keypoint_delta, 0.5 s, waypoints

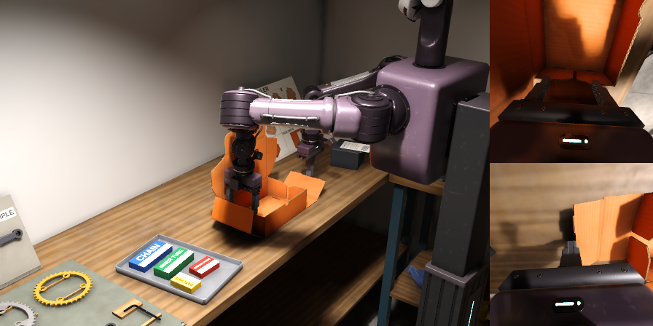R 240 862 1858, 1 100 1, -60 2 -80, 0. L -2 838 1553, -2 100 1, 80 2 -60, 84. Base. Camera 1770, 0 41 91, 100 -1 0

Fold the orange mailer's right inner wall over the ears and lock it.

R511542517500500501495499494 L500513500507499493501503500 B500500501
